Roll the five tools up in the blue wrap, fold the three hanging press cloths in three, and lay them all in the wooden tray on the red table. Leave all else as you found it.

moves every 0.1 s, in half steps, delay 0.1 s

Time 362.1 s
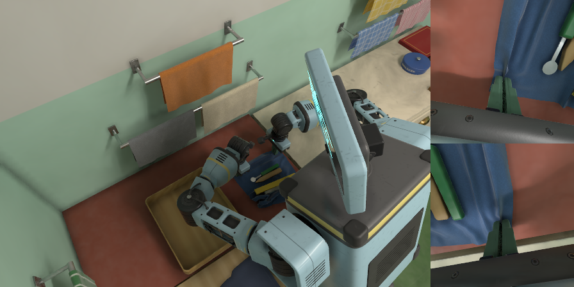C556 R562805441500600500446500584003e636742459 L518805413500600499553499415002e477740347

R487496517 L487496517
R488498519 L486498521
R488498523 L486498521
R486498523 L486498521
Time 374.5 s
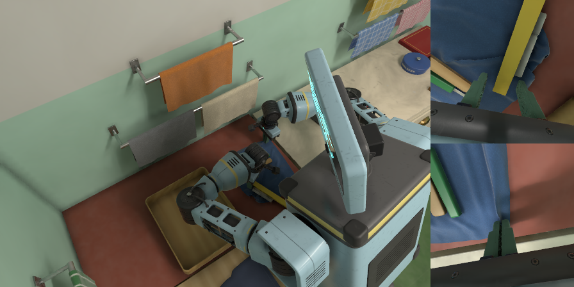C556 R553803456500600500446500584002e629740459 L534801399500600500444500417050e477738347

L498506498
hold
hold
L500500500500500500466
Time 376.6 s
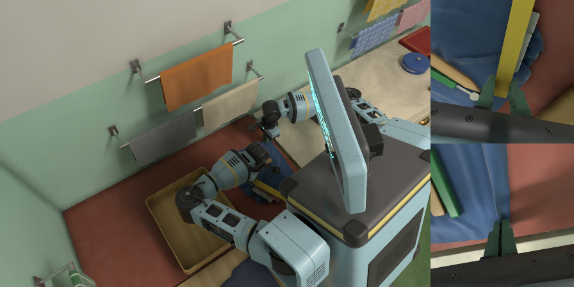C556 R553803456500600500446500584002e629740459 L534795399500600500444500417023e476735347

L500490500500498500500
L500490502500496500500
L500490502500494500500
L500492500500492500500
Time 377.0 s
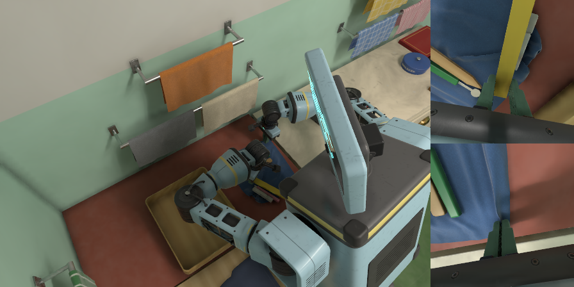C556 R553803456500600500446500584002e629740459 L534793399500600500446500416023e476734348

L500494500500492498500e498492500
L500494502500490498500
L498492502500488500500
L500492502500488500500
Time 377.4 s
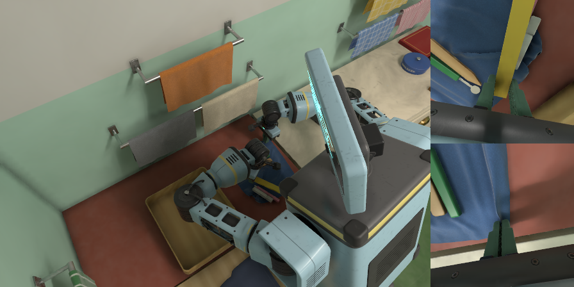C556 R553803456500600500446500584002e629740459 L534792400500600500452501412023e475732348

L500494502500486500500
L500494502500484500500
L498494502500484500500
L498494502500482500500
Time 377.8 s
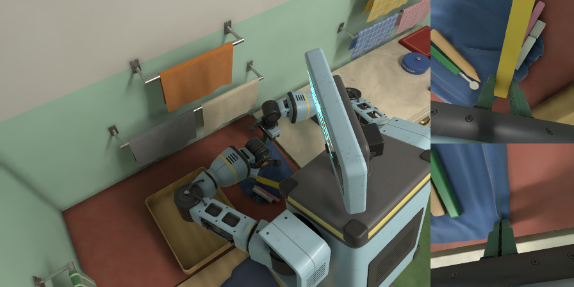C556 R553803456500600500446500584002e629740459 L534790400500600501463501407023e475732348

L500496502500480500500
L500496502498478500500
L498496502498478500500
L498498502500476500500
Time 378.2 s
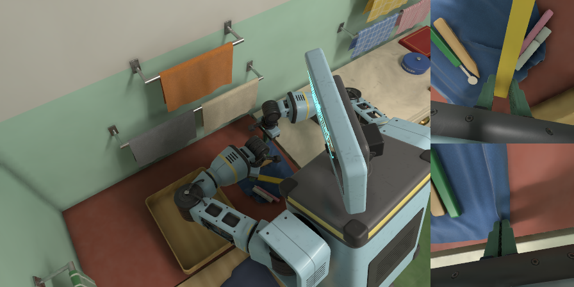C556 R553803456500600500446500584002e629740459 L533789401500600500479500402023e476733348

L498498502500474500500
L498496504500474500500
L500496504500472500500
L500498502500472500500
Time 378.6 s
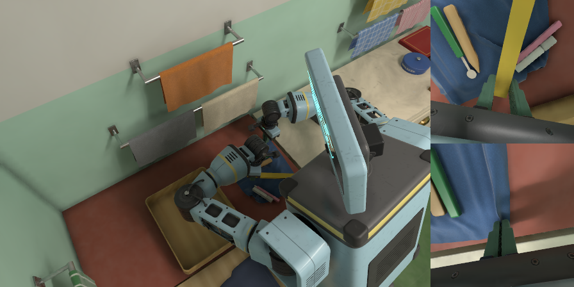C556 R553803456500600500446500584002e629740459 L533788401500600500500500400023e476733348

L498498502500470500500
L496498504500468500500
L498500504500468500500
L498500504500468500500
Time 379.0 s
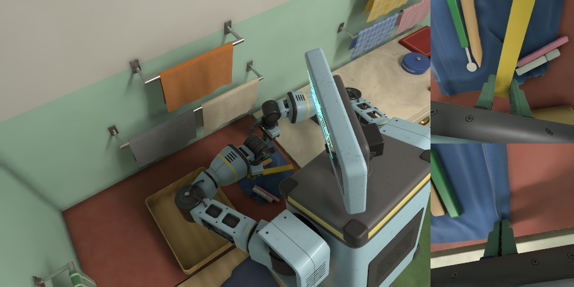C556 R553803456500600500446500584002e629740459 L533788402500600500524500403023e476735348

L498500504500466500500
L498500504500466500500
L500500504500474500500
L500498502500482500500
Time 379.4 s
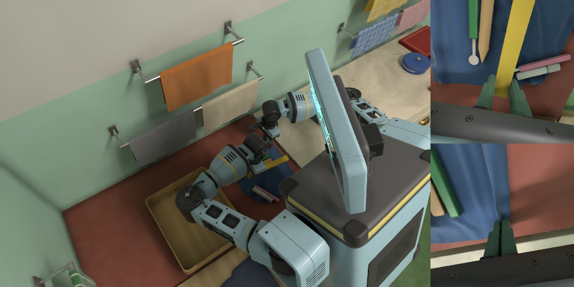C556 R553803456500600500446500584002e629740459 L532788403501600500546500411023e477736348

L500498502500490500500
hold
L500500500
hold
L500502500
L498508502498500502500
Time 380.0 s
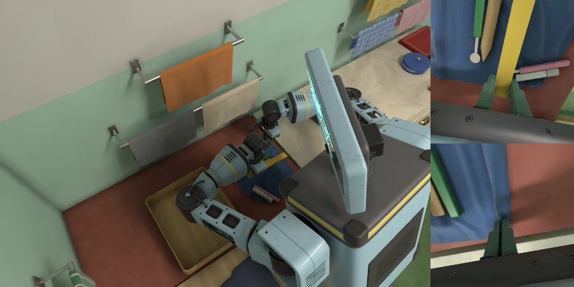C556 R553803456500600500446500584002e629740459 L532788403501600500550500413023e477736348

L497516506497498506500
L497524510497498508500
L497530510497498506500
L497532508499498506500
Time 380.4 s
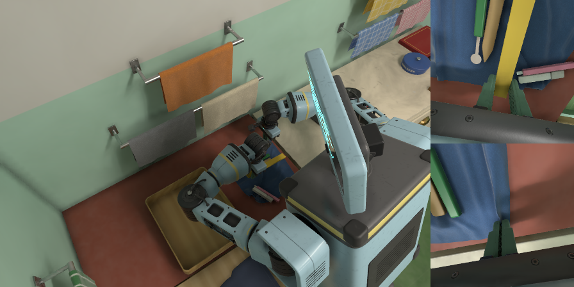C556 R553803456500600500446500584002e629740459 L532792405496600498551500414023e479738351

L497532508498500504500
L497532506
L497532506
L498526504
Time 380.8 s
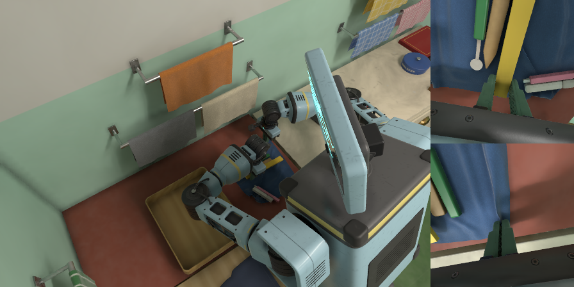C556 R553803456500600500446500584002e629740459 L531799406494600496551500414023e481740352

L500518502
hold
L500502500
hold
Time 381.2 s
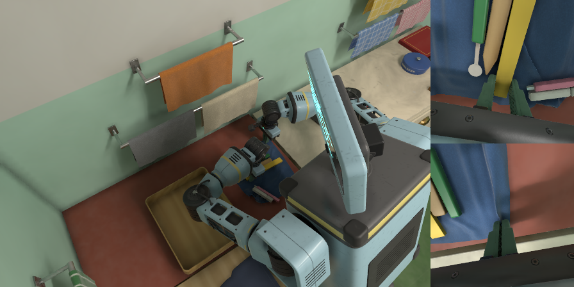C556 R553803456500600500446500584002e629740459 L531802407494600497551500414023e482742351

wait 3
L500502500
L500504500
L500506500
L500506500
L500506500
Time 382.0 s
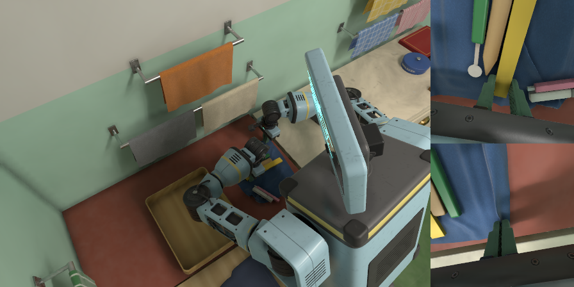C556 R553803456500600500446500584002e629740459 L531803407494600497551500414023e482742351

L500506500
L500506500
L500506500
L500506500
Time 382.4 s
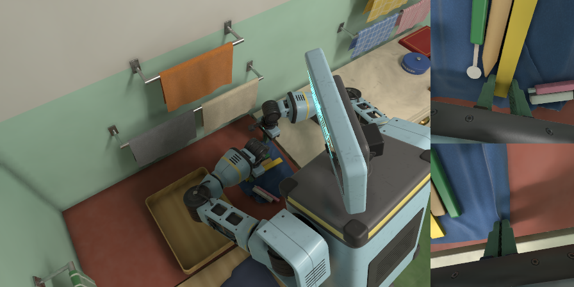C556 R553803456500600500446500584002e629740459 L531804407494600497551500414023e482742351

hold
L500500500
hold
hold
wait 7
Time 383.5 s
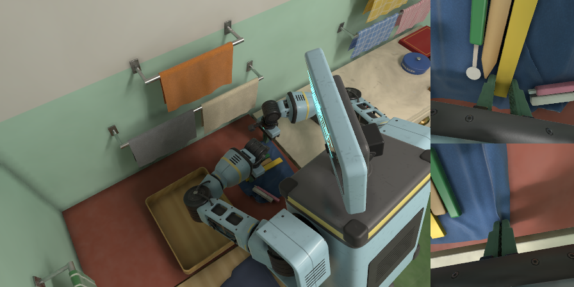C556 R553803456500600500446500584002e629740459 L531805407494600497551500414023e482743351

hold
L500500500498498502510
L500496498500500500509
L502480498502504498500
L502462496502508496500
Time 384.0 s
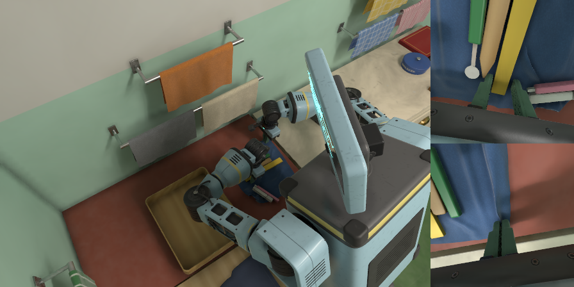C556 R553803456500600500446500584002e629740459 L531803407495600497551500414032e481742351

L503458494502514496500
L505462492501520494500
L509468487501524492500
L513472485503526492497
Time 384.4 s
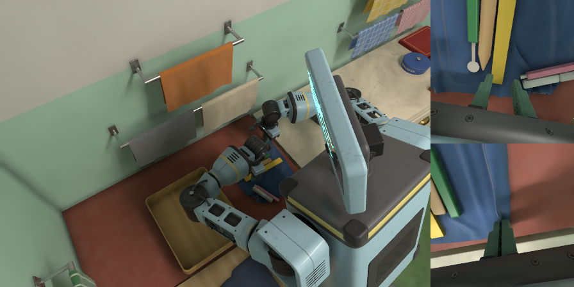C556 R553803456500600500446500584002e629740459 L532795405498600499540500408032e479739350

L516478479501528494500
L518480476501530494500
L520482474501530492500
L522484472501532492500
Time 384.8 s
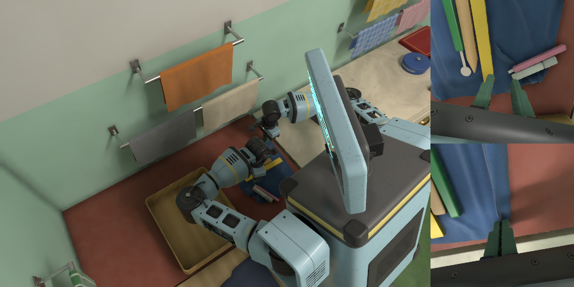C556 R553803456500600500446500584002e629740459 L536790399504600500516500401029e476736347

L524486472499534494500
L524488472499534494497
L524492472499532494500
L524494472500532496500
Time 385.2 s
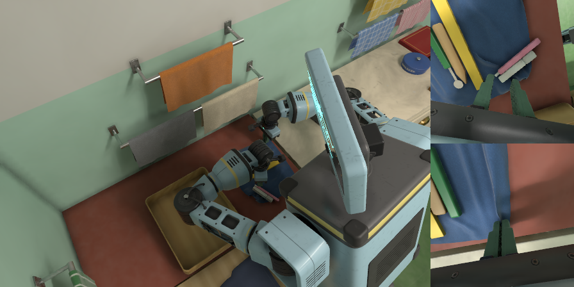C556 R553803456500600500446500584002e629740459 L542787393508600499490500400026e475736346

L524498474500532496500
L524500476500530496500
L524502478500530496500
L526504480498530496500
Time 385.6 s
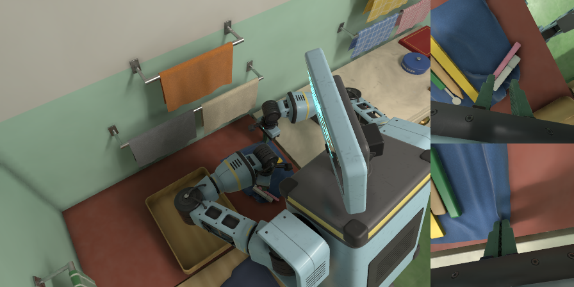C556 R553803456500600500446500584002e629740459 L546787388510599497470500405026e476736346

L528508479498530496500
L528510479498530498500
L523508484498524498500
L517506490500516498500
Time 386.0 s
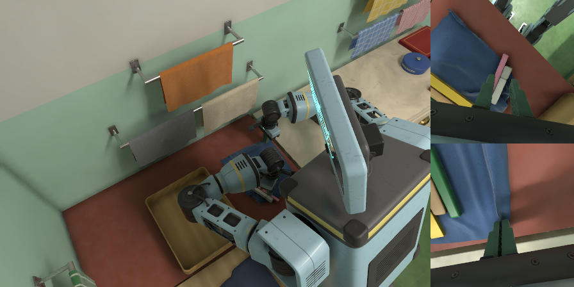C556 R553803456500600500446500584002e629740459 L553789383511599492447499415026e478737350

L508504495
L502502498500502500500
hold
hold
L496508502493504493503
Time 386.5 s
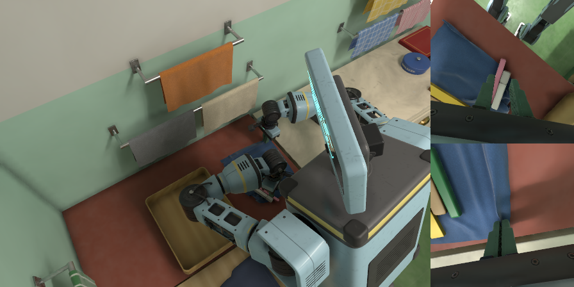C556 R553803456500600500446500584002e629740459 L554789383511599492444500417026e479738350

L494516503489508485512
L492522501486510479500
L490528499486512479505
L494532499489510485500
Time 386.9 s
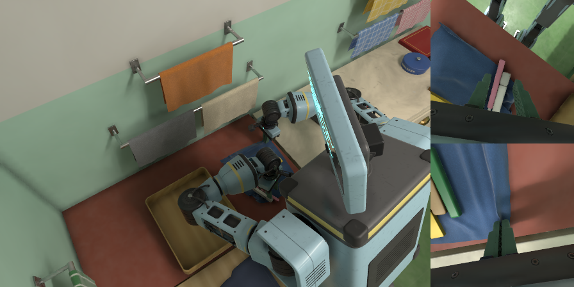C556 R553803456500600500446500584002e629740459 L552793383522596483439499421043e477741346

L498532500495504492500
L500532498
L500532498500500500500
L502526498
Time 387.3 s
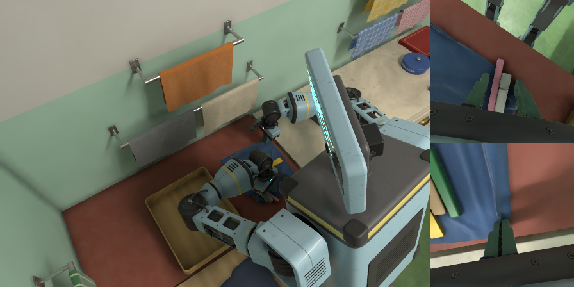C556 R553803456500600500446500584002e629740459 L552800383526594478436500423043e478745344

L502518498
hold
L500502500
hold
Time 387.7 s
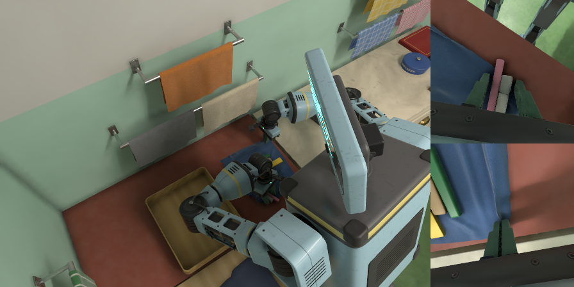C556 R553803456500600500446500584002e629740459 L552804382526594478436500423043e479746344

hold
L500500500500500500496
L500498500
L500498500500500500496
hold
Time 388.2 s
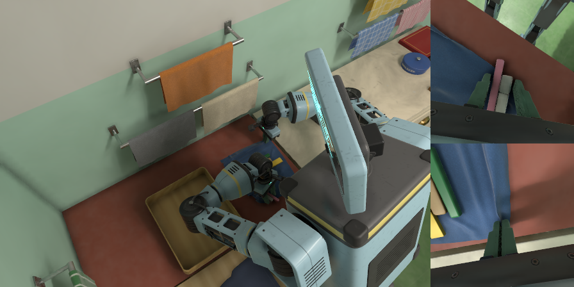C556 R553803456500600500446500584002e629740459 L552803382526594478436500423035e479746344

L500500500500500500496
hold
L500500500500500500496
hold
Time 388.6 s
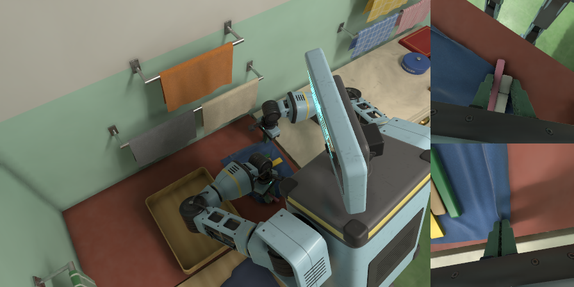C556 R553803456500600500446500584002e629740459 L552803382526594478436500423028e479746344

L500500500500500500496
hold
L500500500500500500496
hold
hold
hold
L500500500500500500505
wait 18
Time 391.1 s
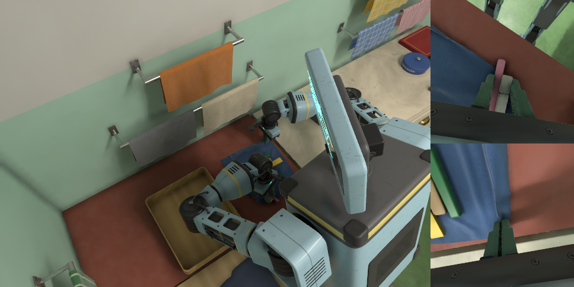C556 R553803456500600500446500584002e629740459 L552803382526594478436500423028e479746344

hold
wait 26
L500492500
L500484500
L500476502
